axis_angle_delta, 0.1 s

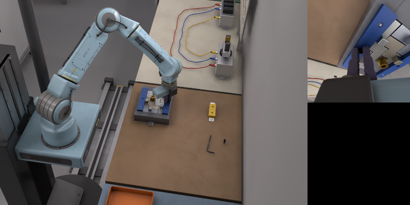R 496 255 914, 0 0 -100, -74 -67 0, 8. Base. Camera 612 -1035 2163, -10 71 -70, 99 16 2

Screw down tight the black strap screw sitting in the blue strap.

position: -0.1 -0.3 -0.1; rotation: 0.00 0.00 -1.00 30.1; gripper: 0.0
base: 0.0 0.0 0.0
